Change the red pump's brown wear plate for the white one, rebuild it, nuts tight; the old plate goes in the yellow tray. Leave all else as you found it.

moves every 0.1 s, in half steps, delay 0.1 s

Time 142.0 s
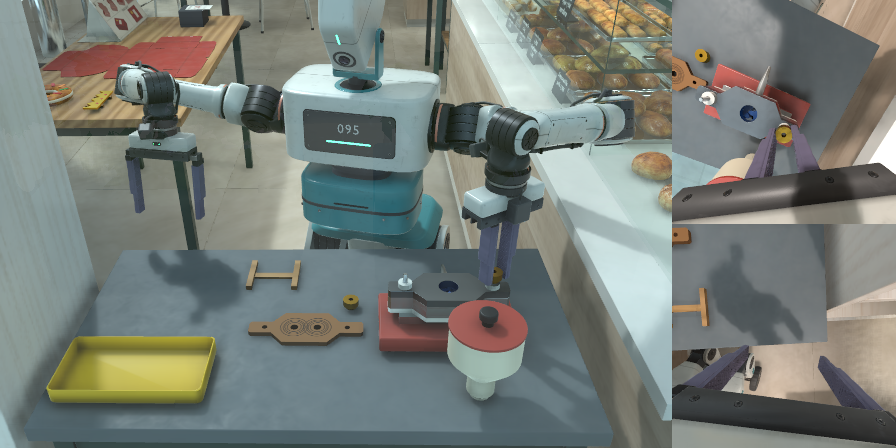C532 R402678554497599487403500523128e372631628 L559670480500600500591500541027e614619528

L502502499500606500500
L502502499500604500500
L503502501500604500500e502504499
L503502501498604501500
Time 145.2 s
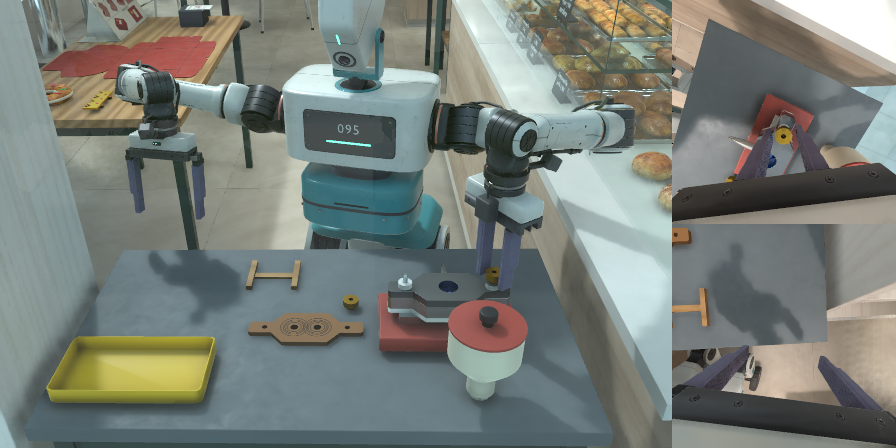C532 R402678554497599487403500523128e372631628 L559671480500600500560500420042e615622527

L500500500500388500500
L498500501500388500500e500488504
L498500501500388500500
L500500500500388500500
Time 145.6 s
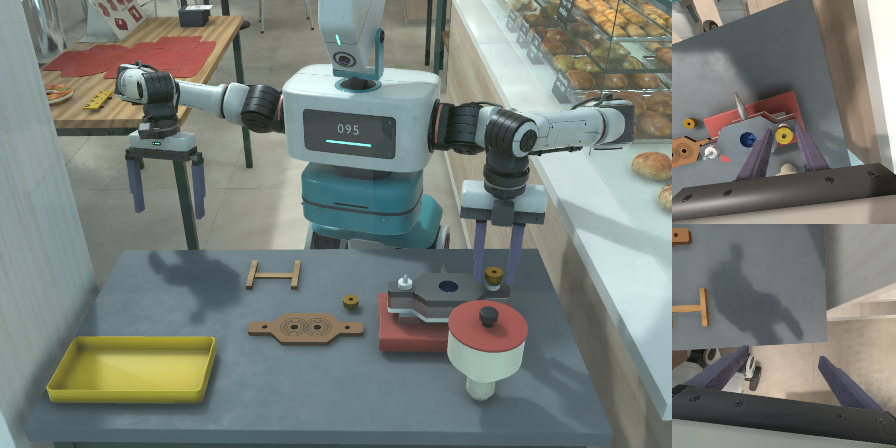C532 R402678554497599487403500523128e372631628 L559670480500600500600500502042e614620528

L500500500500390500500
L500498500500390500500e500488506
L500500500500388500500
L500500500500388500474
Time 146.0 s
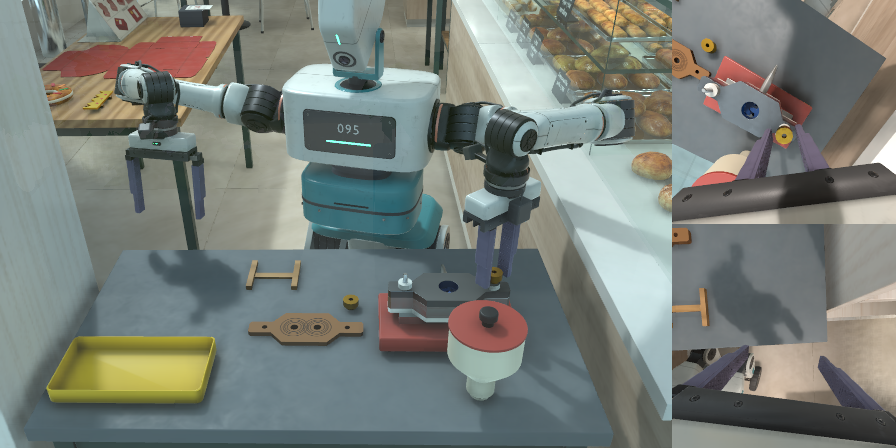C532 R402678554497599487403500523128e372631628 L559670480500600500573500568042e614619528

L500500500500390500500
L498500501500396500500e497488503
L498500501500434500500
hold
